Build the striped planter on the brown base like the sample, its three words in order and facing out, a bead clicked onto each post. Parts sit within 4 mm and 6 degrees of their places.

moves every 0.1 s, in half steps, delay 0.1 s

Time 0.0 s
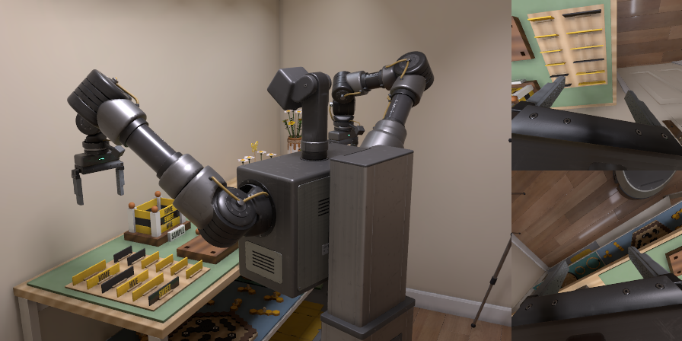C514 R575620707500600500428500431110e621536666 L393612601500600500428500431110e415537542

hold
R500494500 L500494500
R500480500e500482500 L500480500e500482500
R500466500e501466502 L500466500e499466498
R500462500e501460502 L502462499e497458500
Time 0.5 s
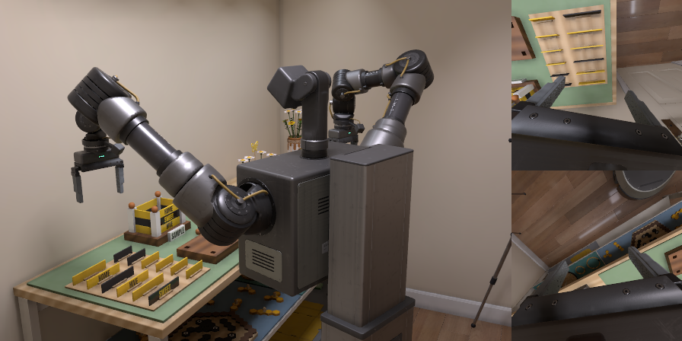C514 R575616707500600500428500431110e621532666 L393608602500600500428500430110e415533542

R500472497e501470502 L502474499e499470498
L500488500
hold
hold
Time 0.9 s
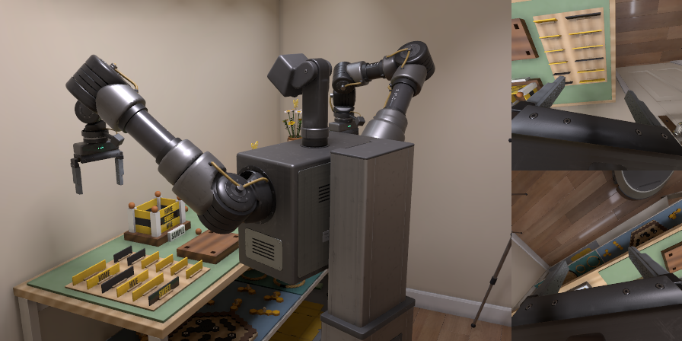C514 R575612707500600500428500431110e621528666 L393605601500600500428500431110e415529542

hold
hold
B500500499
B500500495
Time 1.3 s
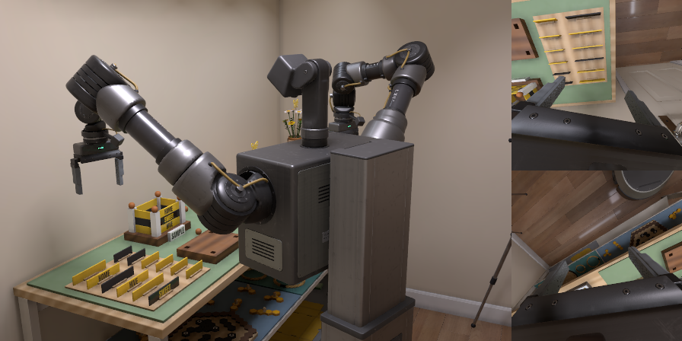C514 R575612707500600500428500431110e621528666 L393605601500600500428500431110e415529542

B500500486
B500500475
R504500502 B500500465
L503498503 B500500457
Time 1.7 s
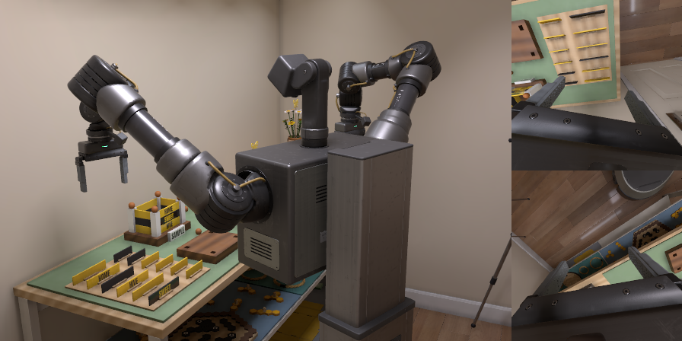C514 R584612705500600500424500435110e628528661 L397605611500600500424500435110e415529550

R504500499 L503498503 B500500449
B500500441
R502500499 B500500434
B500500428
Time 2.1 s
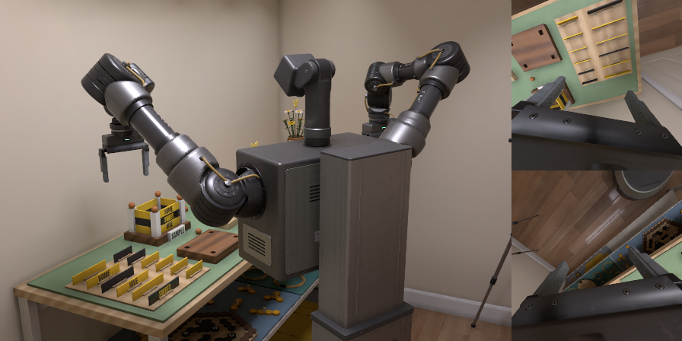C514 R606612697500600500415500447110e641528650 L407605631500600500415500447110e416529566

B500500424
L503498500 B500500421
R502500499 B500500418
B500500417
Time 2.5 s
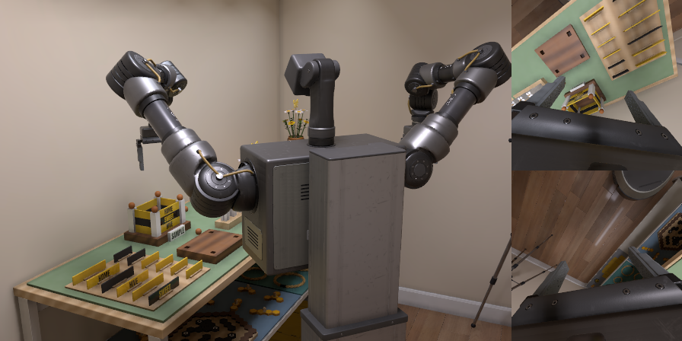C514 R638612679500600500405500468110e661528626 L429605660500600500405500467110e422529594

B500500418
L500500500 B500500419
B500500420
B500500423
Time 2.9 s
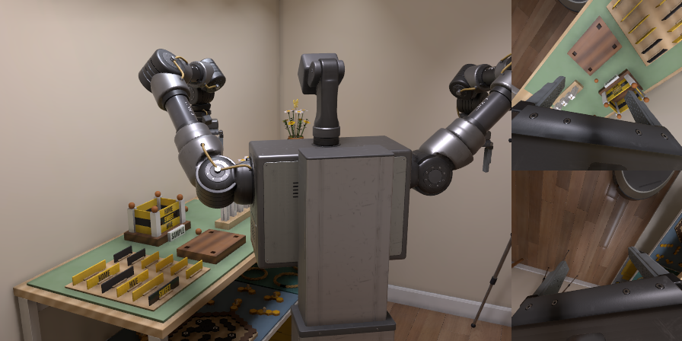C514 R666612652500600500400500491110e676528595 L459605685500600500400500491110e437529622

B500500428
B500500434
B500500441
L496500498 B500500448
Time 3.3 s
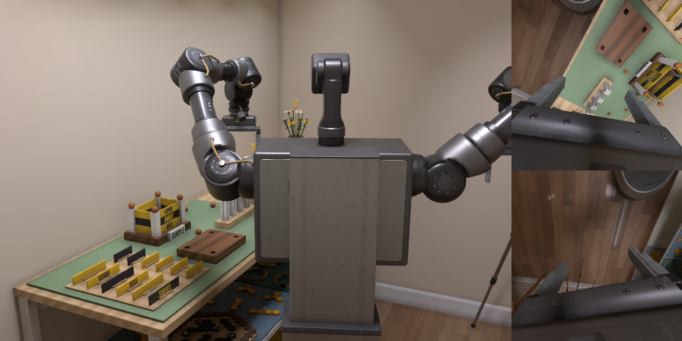C514 R685612624500600500401500512110e682528566 L489605699500600500401500512110e454529643

R498498501 B500500457
R497498503 B500500465
L497500500 B500500474
B500500484
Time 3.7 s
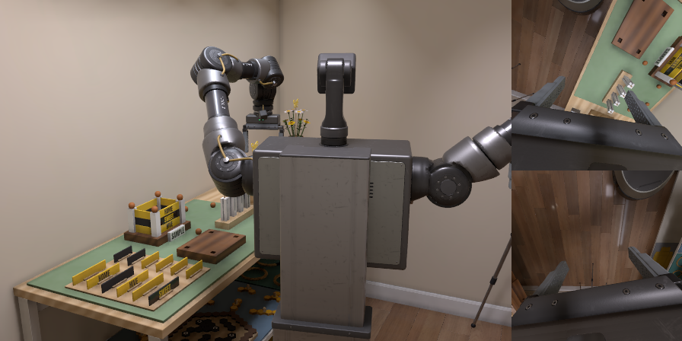C514 R693612607500600500403500524110e683528547 L507605705500600500403500524110e468529654

R497500503 L496500501
B506500499
B517500501
R501500504 B530500501
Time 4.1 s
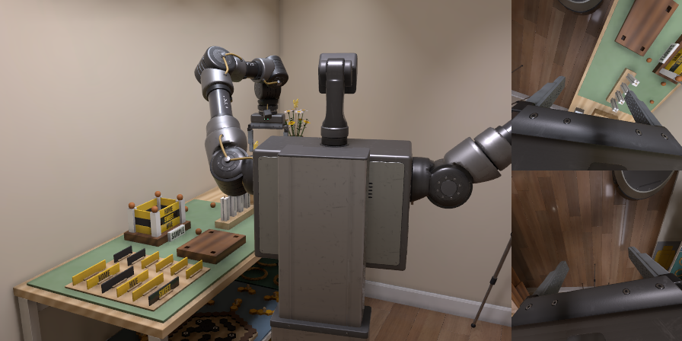C514 R694612606500600501403500526110e683528546 L510604707500600500403500526110e471529659

B541500501
B550500501
B557500501
B563500501
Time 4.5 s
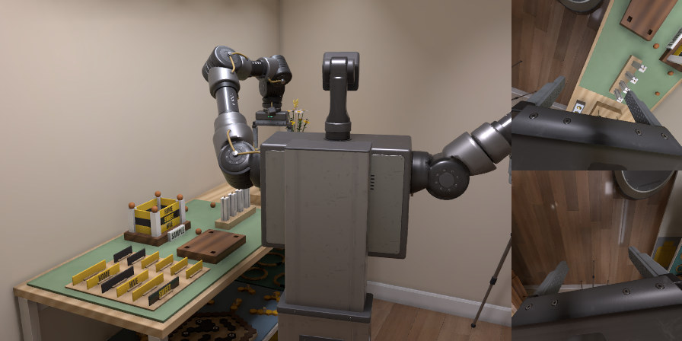C514 R700612627500600500403500526110e689528566 L515605728500600500403500526110e476529678

B565500500
B566500500
B564500501
B560500501
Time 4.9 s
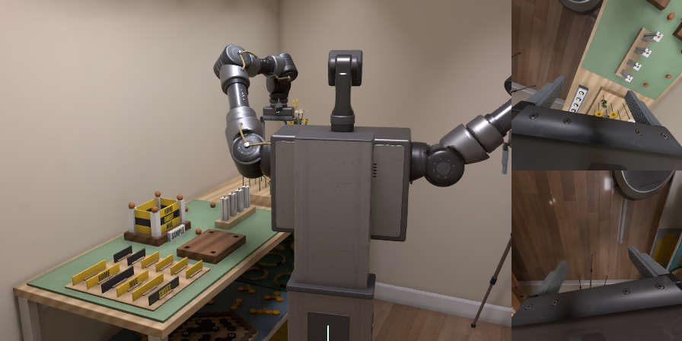C514 R707612654500600500403500526110e696528593 L522605755500600500403500526110e483529705

B553500501
B545500500
B535500500
B523500500
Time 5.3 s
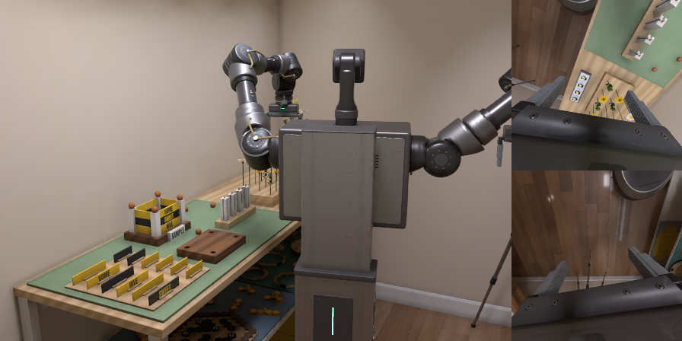C514 R712612674500600500403500526110e701528613 L527605774500600500403500525110e488529724

B510500501
L498496491 B502500503
B499500509
B499500517
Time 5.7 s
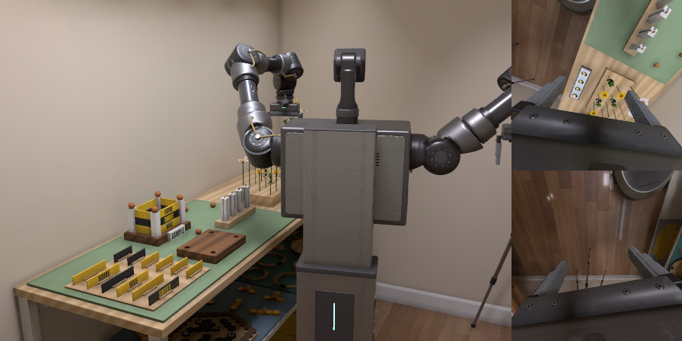C514 R712612677500600500403500525110e702528617 L526605775500600500403500524110e488529726

B500500526
R498500507 L497504505 B500500533
B500500540
R497498500 B500500547
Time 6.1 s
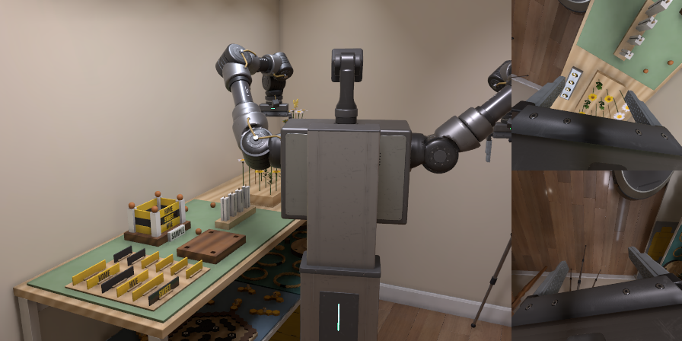C514 R706612691500600500401500516110e701528629 L512605772500600500401500515110e478529718

B500500554
R498500501 L499498498 B500500559
L497500500 B500500564
B500500570
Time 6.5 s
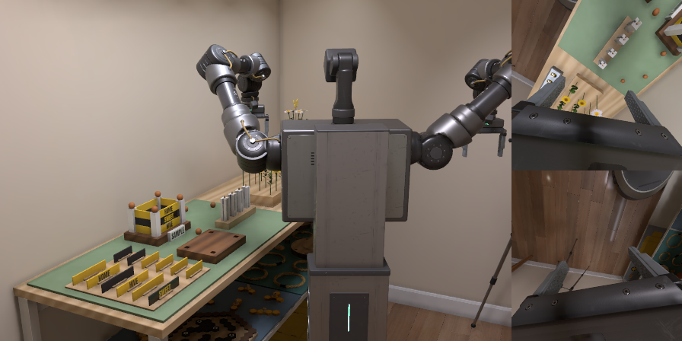C514 R694612712500600500400500501110e699528647 L490605762500600500400500501110e467529707

B500500574
B500500577
R499498498 B500500580
B500500584
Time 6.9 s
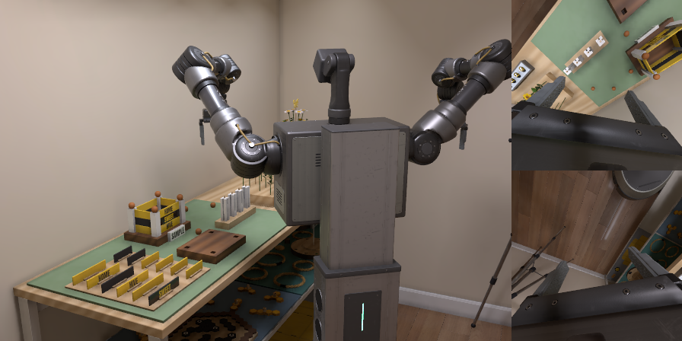C514 R671612738500600500402500479110e691528676 L461605743500600500402500479110e450529685

B500500585
L499500498 B500500586
B500500587
B500500584
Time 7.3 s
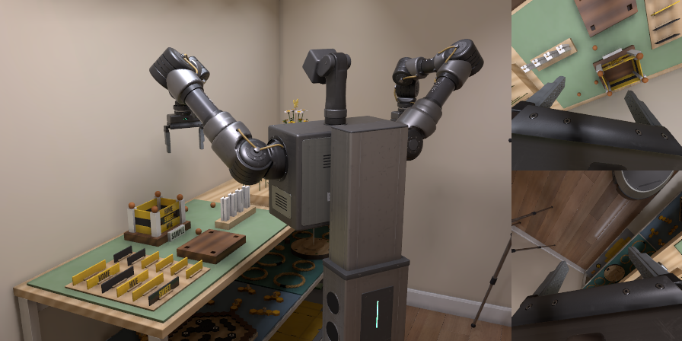C514 R633612764500600500412500452110e667528713 L431605710500600500412500452110e436529647

B500500584
B500500580
B500500578
B500500575
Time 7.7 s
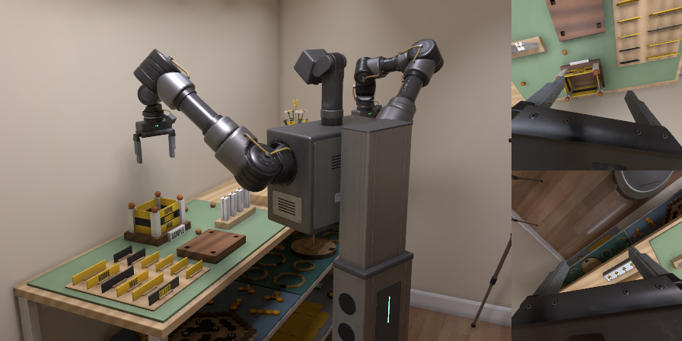C514 R597612777500600500426500432110e642528736 L413605675500600500426500432110e434529616

B500500570
B500500566
B500500559
L501498502 B500500555
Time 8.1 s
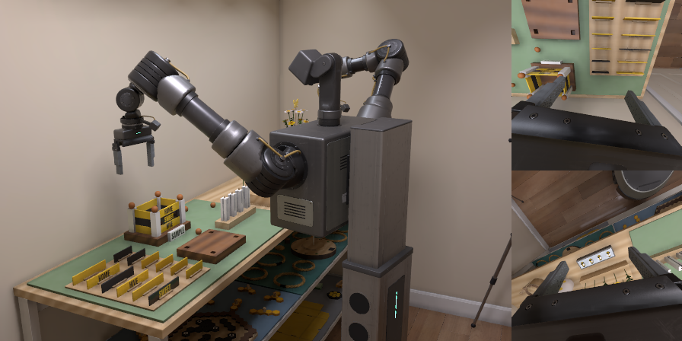C514 R569612781500600500439500421110e624528746 L406605649500600500439500421110e436529596

R503500500 B500500548
L501500502 B500500540
L501500502 B500500534
B500500526
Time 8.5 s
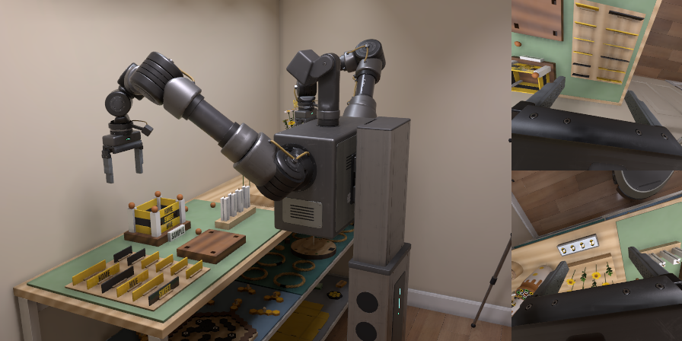C514 R546612780500600500451500413110e602528755 L404605626500600500452500412110e442529575

B500500519
R503500500 L501500502 B500500510
L501500504
hold
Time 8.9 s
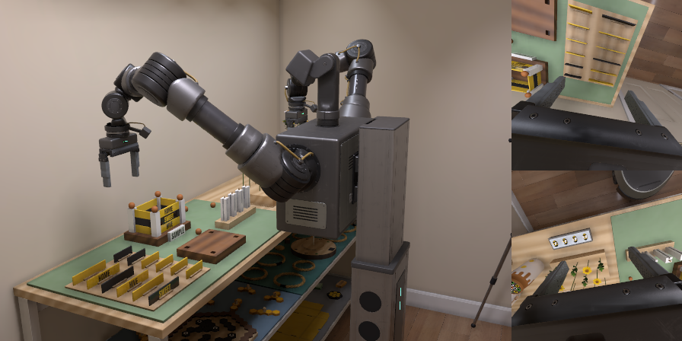C514 R540612779500600500455500411110e597528756 L404605620500600500455500411110e444529571

hold
hold
hold
L506500495
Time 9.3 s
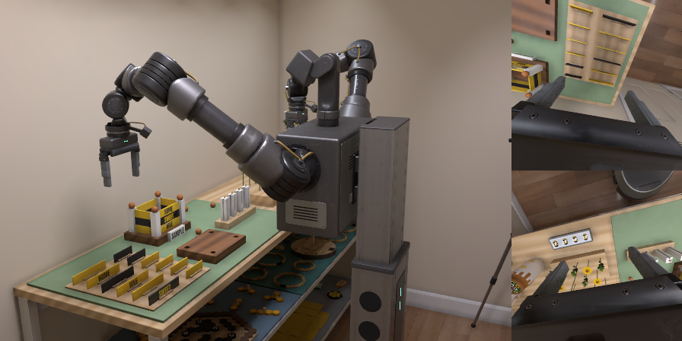C514 R540612780500600500455500411110e598528756 L404605620500600500455500411110e444529572

L515500487
L529500475
L542506463
L559532449
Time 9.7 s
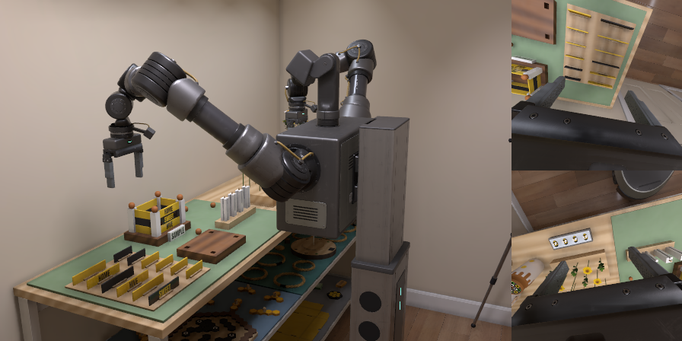C514 R540612780500600500455500411110e598528756 L409605616500600500455500411110e444529564

L570562437e497526408
L574586433e492540409
L574600436e488550418
L565606447e480556438
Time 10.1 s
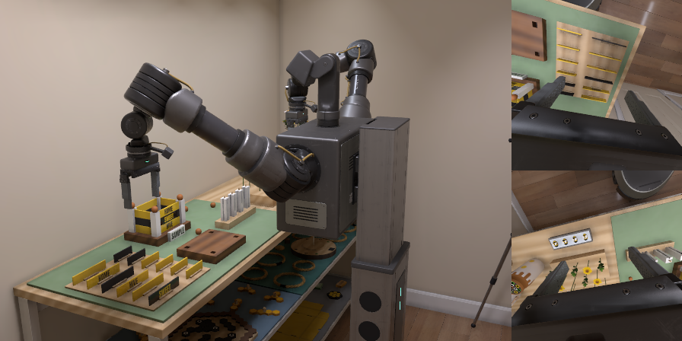C514 R540612779500600500455500411110e598528756 L424622603500600500455500411110e443537546

L553602457e477556459
L536582471
L522558483
L509528492
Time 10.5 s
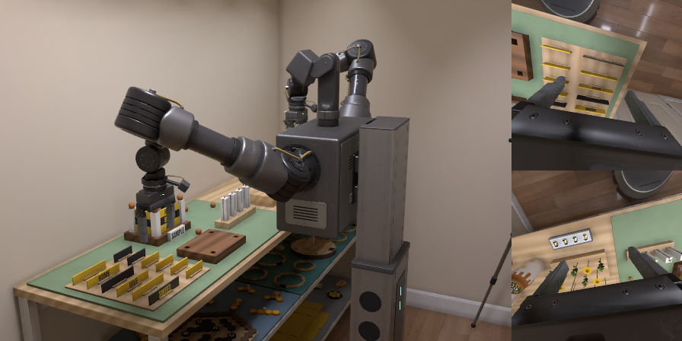C514 R540612779500600500455500411110e598528756 L432638596500600500455500411110e439545540

L503508497e495514494
hold
L500500500
hold
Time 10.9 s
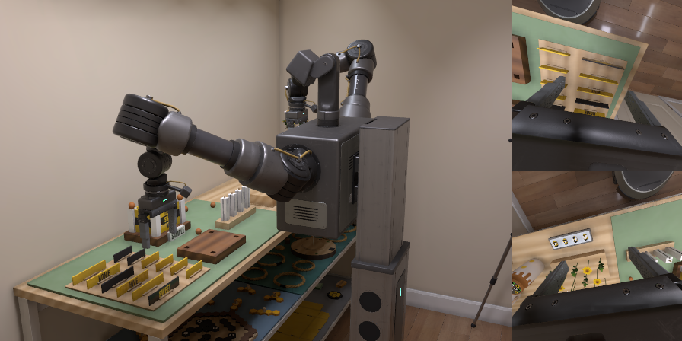C514 R540612780500600500455500411110e598528756 L433641596500600500455500411110e438548539

hold
R503500500498500501500
R507502502498500504500
R510504502497500505500
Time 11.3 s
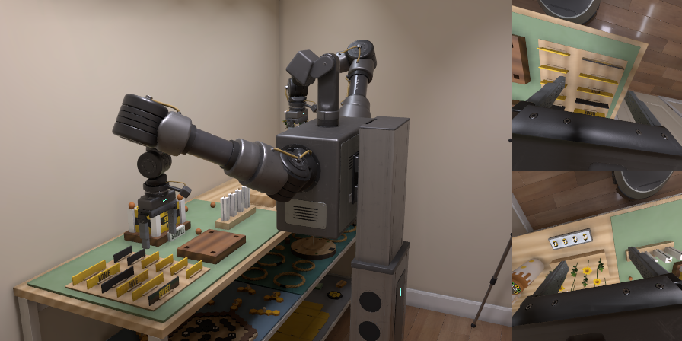C514 R541612780499600499455499411110e599529757 L433641596500600500455500411110e438548539

R513506502497502505500
R514506501497502508500
R514508501495500510500
R516510500494500511500e539524503
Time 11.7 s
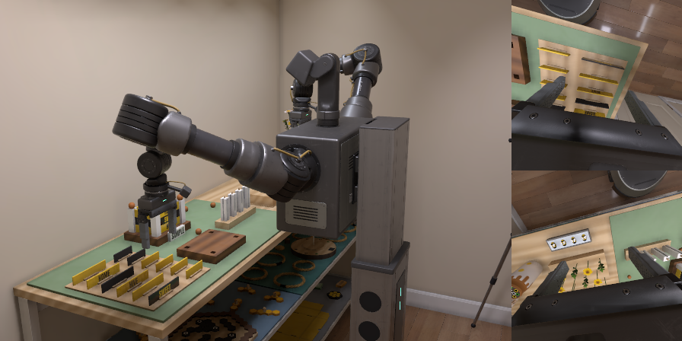C514 R544614780493600496454494411110e606533758 L433641596500600500455500411110e438548539

R516514500492500512500e542528503
R513518497490498516500e548538506
R509522495489496518500
R505524493490496519500
